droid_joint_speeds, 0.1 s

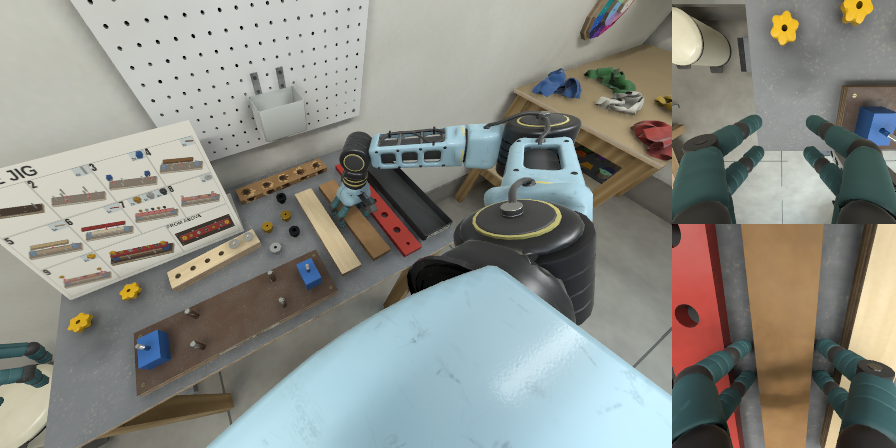R joints 53 77 -74 111 75 -74 -45, 399 -353 18, 0 0 -100, 16 99 0, 63, tips 19 -40 131, 19 40 131, -19 40 131, -19 -39 131. L joints 112 70 -122 108 -86 77 -67, 444 334 122, 0 0 -100, -22 -98 0, 42, tips 19 29 131, 19 -29 131, -19 -29 131, -19 29 131. Torso joints 688. Base. Camera 108 -46 577, 43 -37 -82, -64 -76 0

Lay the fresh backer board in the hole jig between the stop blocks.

[0.00, 0.00, 0.00, 0.00, 0.00, 0.00, 0.00, 0.53, 0.000, 0.000, 0.000, 0.000, 0.000, 0.000, 0.000, 0.000, 0.000, 0.000, 0.000, 0.000, 0.00, 0.00, 0.00, 0.00, 0.00, 0.00, 0.00, 0.62, 0.000, 0.000, 0.000, 0.000, 0.000, 0.000, 0.000, 0.000, 0.000, 0.000, 0.000, 0.000, 0.000, 0.000, 0.000, 0.00]
